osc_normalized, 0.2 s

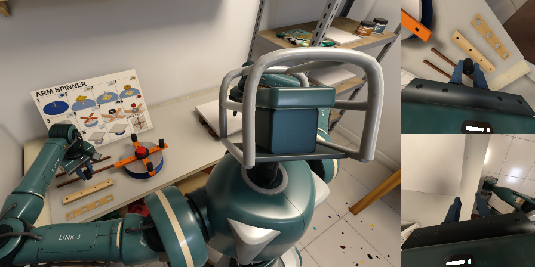R 390 -257 189, -1 0 -100, -92 -38 1, 34. L 454 385 101, 0 1 -100, -50 86 1, 23. Base. Camera -115 267 771, 59 -38 -71, -50 -87 5

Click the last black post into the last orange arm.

[0.000, 0.000, 0.000, 0.000, 0.000, 0.000, 0.37, 0.041, -0.259, 0.069, 0.000, 0.000, 0.000, 0.74, 0.000, 0.000, 0.000]
